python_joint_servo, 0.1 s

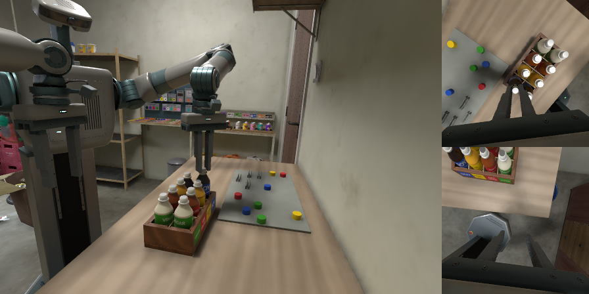R joints 105 40 -92 137 -77 87 -108, 410 -155 979, 0 0 -100, 40 -92 0, 60. L joints 118 32 -120 109 -72 70 46, 568 161 958, 0 0 -100, -37 -93 0, 19. Torso joints 647. Base. Camera 978 -325 1180, -56 79 -24, 81 59 4
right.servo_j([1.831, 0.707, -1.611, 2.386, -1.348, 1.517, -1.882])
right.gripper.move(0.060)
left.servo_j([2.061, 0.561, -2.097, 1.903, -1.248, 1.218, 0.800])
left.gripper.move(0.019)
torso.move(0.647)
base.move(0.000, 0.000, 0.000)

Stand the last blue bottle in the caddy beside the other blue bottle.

right.servo_j([1.832, 0.707, -1.610, 2.387, -1.346, 1.517, -1.882])
left.servo_j([2.037, 0.558, -2.117, 1.912, -1.280, 1.187, 0.815])
left.gripper.move(0.000)
